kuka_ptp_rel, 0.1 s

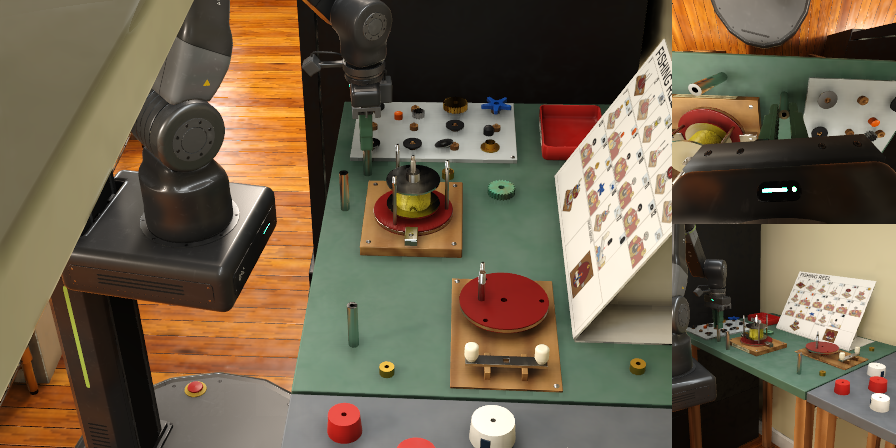R joints -49 23 117 0 40 32, 316 196 63, 0 0 -100, -29 96 0, 14. Torso joints 464. Base. Camera 729 -1367 1041, -24 78 -58, 96 26 -4

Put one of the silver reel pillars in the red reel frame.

PTP_REL {A1 0.71, A2 -1.86, A3 -0.98, A4 -0.04, A5 2.89, A6 0.31}
GRIP(0.0)
